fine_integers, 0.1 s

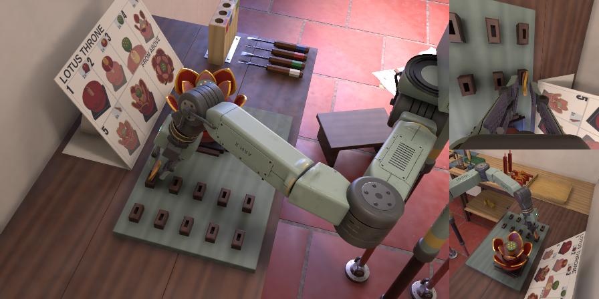R 763 203 100, 39 0 -92, 92 -1 39, 22. Base. Camera 486 835 971, 13 -63 -76, -97 -26 5
76295,20295,10037,20039,19914,4103,2150,0,0,0

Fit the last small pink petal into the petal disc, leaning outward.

77074,20257,8242,19961,19926,4172,2150,-11,6,1
